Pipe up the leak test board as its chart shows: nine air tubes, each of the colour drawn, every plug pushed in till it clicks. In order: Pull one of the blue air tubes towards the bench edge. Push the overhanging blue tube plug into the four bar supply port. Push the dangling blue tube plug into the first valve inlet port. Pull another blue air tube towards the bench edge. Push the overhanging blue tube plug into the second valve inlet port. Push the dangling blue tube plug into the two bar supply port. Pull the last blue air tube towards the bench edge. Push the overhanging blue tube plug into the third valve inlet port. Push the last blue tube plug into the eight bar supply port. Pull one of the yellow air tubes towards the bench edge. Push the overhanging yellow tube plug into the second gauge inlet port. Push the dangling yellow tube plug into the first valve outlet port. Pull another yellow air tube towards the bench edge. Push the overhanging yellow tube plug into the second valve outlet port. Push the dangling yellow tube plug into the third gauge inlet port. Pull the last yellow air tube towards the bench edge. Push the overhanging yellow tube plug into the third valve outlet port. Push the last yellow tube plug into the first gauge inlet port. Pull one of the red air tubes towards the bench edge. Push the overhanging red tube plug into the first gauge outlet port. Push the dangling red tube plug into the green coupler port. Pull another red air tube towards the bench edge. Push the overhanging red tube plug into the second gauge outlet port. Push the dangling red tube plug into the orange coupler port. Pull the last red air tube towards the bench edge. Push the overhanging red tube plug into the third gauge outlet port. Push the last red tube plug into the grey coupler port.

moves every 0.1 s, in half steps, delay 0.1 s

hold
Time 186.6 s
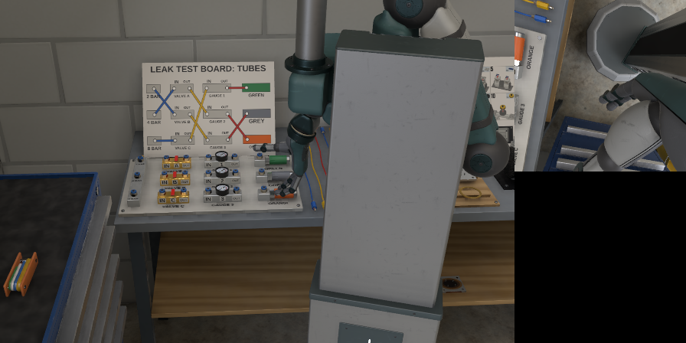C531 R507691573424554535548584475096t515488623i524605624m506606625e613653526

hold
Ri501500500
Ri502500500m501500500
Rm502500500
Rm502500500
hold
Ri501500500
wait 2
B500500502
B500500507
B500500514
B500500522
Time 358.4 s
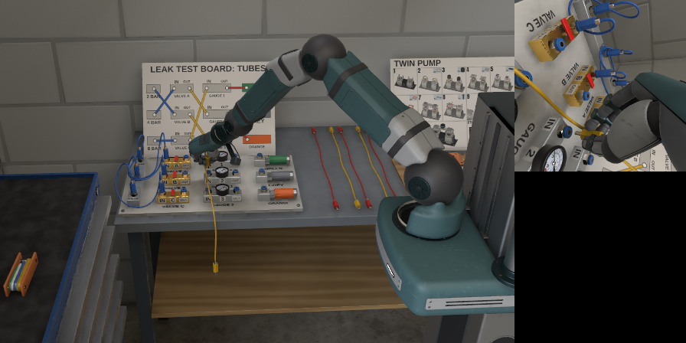C531 R463726643508582556401503510005t516534624i523553625m506556625e535619569

R499512502498500499500
R499506502
R497504505
R496504507
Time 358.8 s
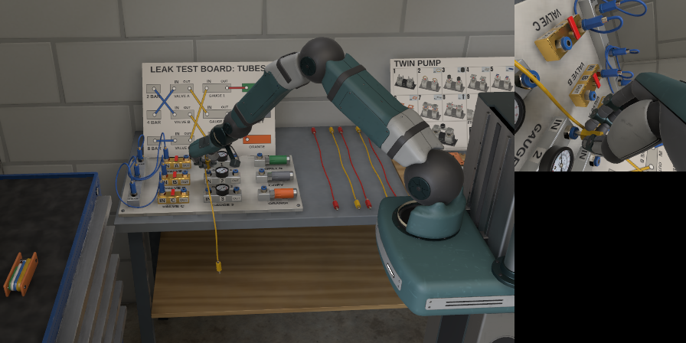C531 R463728643509583555401504510005t516534624i523553625m506556625e534621570

R496504507
R498504504
R500504500
R501508498
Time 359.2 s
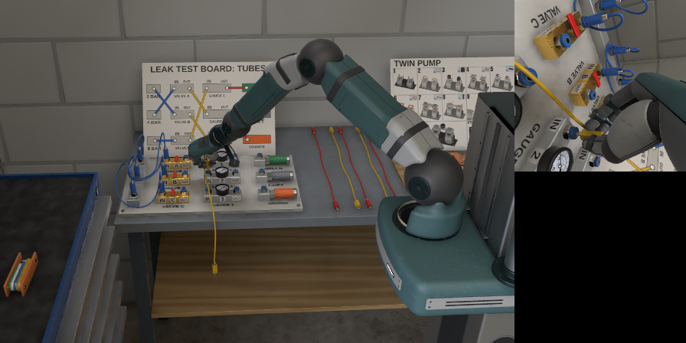C531 R463729644509583555401505510005t515534624i523553625m506556626e534622570

R503510495
hold
hold
hold
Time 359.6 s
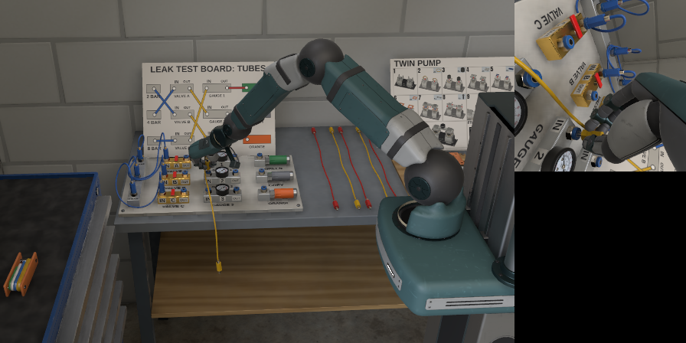C531 R463729643509583556401504510005t515534624i523553624m506556625e534622570

hold
Rt502520493i498492497m499489495
R503508499t503527489i498489495m499486493
R503510499
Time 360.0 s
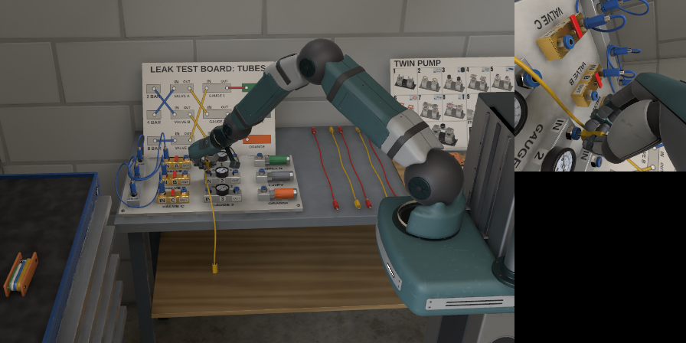C531 R463729643509583556401504510004t515535624i523552624m506556625e534622570

R503512499t503527488i497489495m499485492
R503514499
R503518499
R504520500
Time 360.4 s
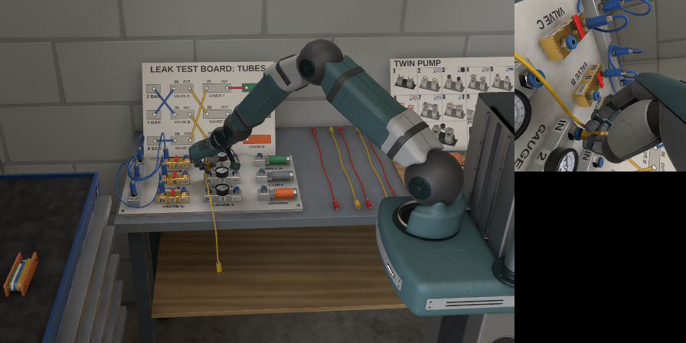C531 R463730643509582556401504510004t515535624i522552624m509556625e533623570

R504524502
R504526502
R506528501
R506524501
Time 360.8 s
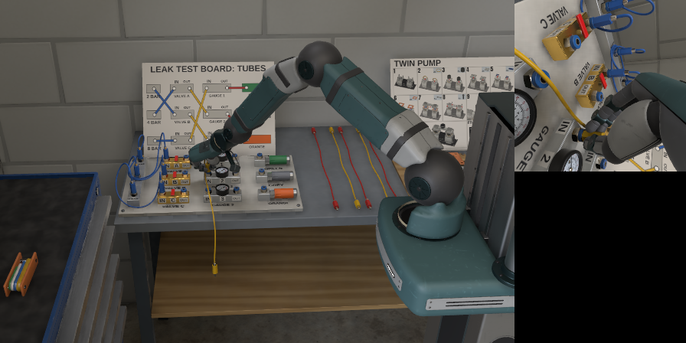C531 R463732643508582556401503510004t514535624i522551624m509556625e533624571

hold
hold
R498502504500500500500
hold
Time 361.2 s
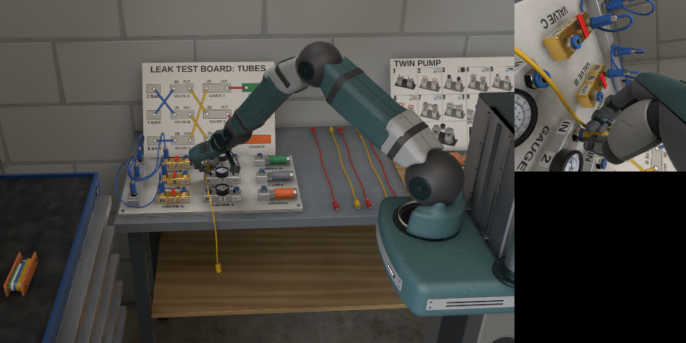C531 R463732643508582556401503510004t513535624i522551624m509556625e533624571

hold
hold
hold
R499500502
